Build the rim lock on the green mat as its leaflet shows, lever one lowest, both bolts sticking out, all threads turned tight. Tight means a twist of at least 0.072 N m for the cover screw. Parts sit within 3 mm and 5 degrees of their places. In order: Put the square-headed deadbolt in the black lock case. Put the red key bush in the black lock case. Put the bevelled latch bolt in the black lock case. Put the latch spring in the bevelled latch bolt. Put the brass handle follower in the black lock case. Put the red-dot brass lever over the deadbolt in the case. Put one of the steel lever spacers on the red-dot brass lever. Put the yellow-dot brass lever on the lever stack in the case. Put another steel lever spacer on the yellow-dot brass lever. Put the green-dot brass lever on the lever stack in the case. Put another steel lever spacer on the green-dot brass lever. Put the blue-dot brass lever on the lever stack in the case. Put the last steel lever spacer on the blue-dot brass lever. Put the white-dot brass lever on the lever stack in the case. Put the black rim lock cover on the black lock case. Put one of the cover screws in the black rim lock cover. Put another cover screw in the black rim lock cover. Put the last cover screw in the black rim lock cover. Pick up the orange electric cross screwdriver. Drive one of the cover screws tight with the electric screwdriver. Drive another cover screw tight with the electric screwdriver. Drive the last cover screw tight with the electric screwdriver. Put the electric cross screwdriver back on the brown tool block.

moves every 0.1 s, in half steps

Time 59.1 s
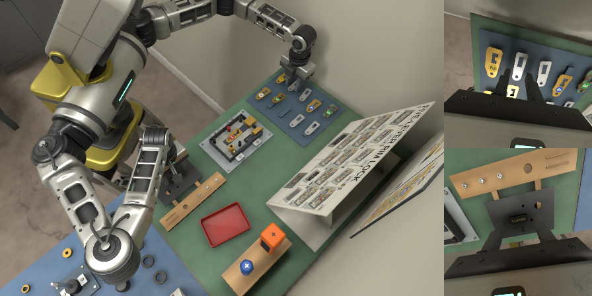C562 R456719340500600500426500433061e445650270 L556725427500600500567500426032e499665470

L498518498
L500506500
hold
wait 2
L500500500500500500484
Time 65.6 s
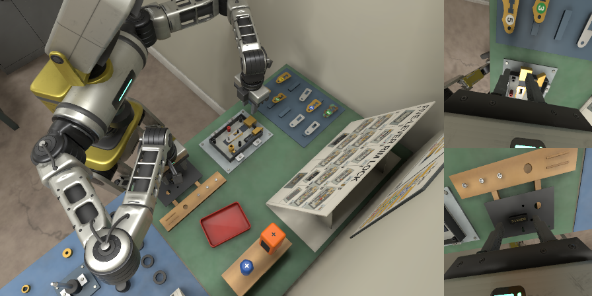C562 R456719340500600500426500433061e445650270 L518715400498600502562503422033e501662466

L574502591498506498500
L572502591498506498500
L572504591498506498504
L574504591498506498500
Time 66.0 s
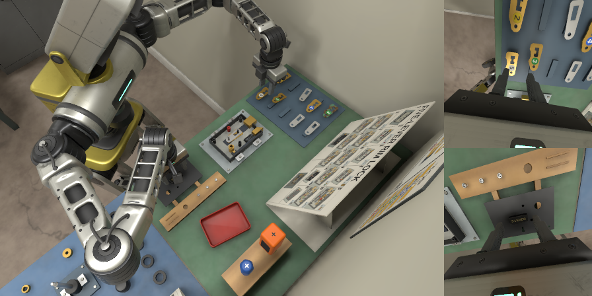C562 R456719340500600500426500433061e445650270 L533715420499600501558501419037e494662478

L570506588498506498500e481494526
L565512584498506498500
L549520564
L526530533500502498500
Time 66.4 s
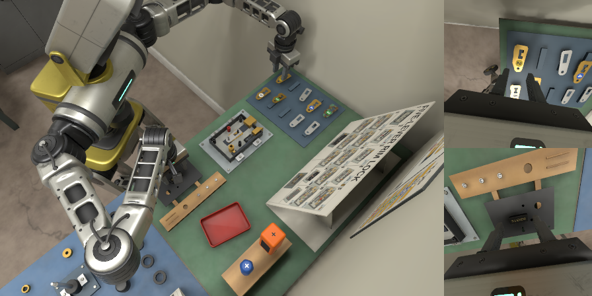C562 R456719340500600500426500433061e445650270 L545719436500600499556500417037e490662483

L509528511
hold
hold
hold
hold
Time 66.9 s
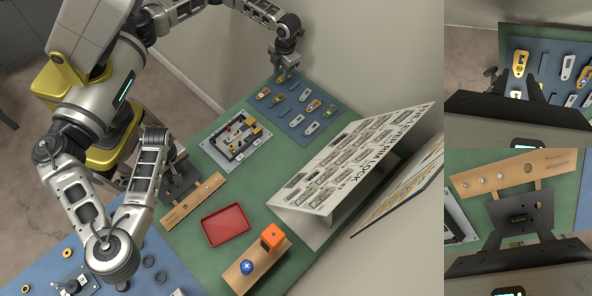C562 R456719340500600500426500433061e445650270 L546721436500600500555500417037e490663483

hold
L500512500
L500522500
L498528498
